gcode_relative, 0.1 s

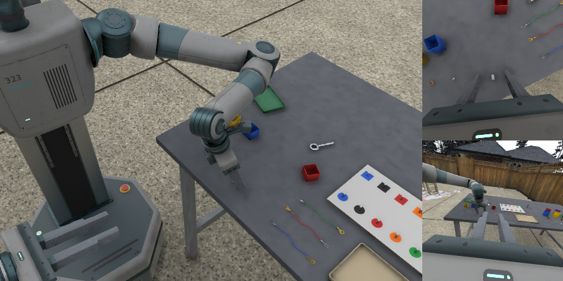R 597 -43 276, -3 98 -20, 100 3 -1, 30. L 497 362 30, 9 33 -94, 96 -26 0, 68. Camera 1023 -113 915, -56 41 -72, 59 81 1

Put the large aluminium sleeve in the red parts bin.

T1 G91 G1 X-4.1 Y16.3 Z-8.8 A-2.1 B0.2 C-0.6 S30.1
T2 G91 G1 X2.1 Y4.7 Z10.5 A-1.5 B-0.7 C2.2 S68.2
